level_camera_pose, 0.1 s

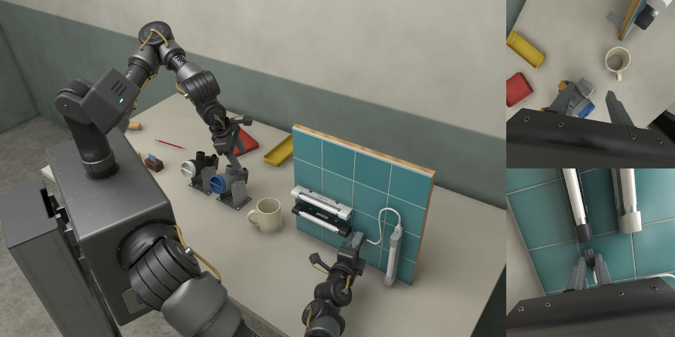R 217 956 881, 49 0 87, -1 -100 0, 17. L -119 828 1147, 29 94 15, -23 22 -95, 59. Base. Camera 1081, -6 61 79, 100 9 0
R554739470549500587499400500017 L470707537529594515477522405059 B500500500

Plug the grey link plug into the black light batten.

R554739470548500588499400500000
